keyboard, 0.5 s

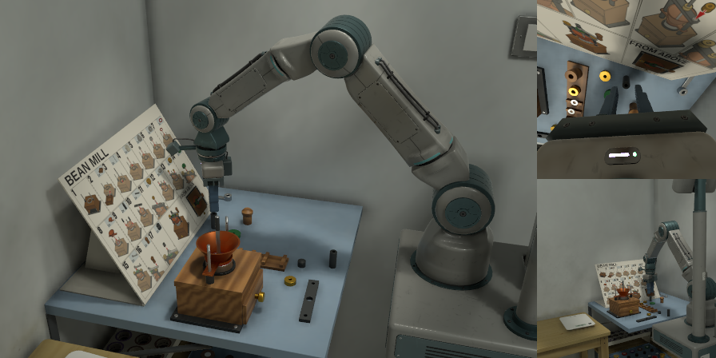R -126 698 1239, 0 100 0, -13 0 99, 30. Camera 767, 0 46 89, 100 -1 0

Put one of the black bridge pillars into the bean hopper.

> a1 f6
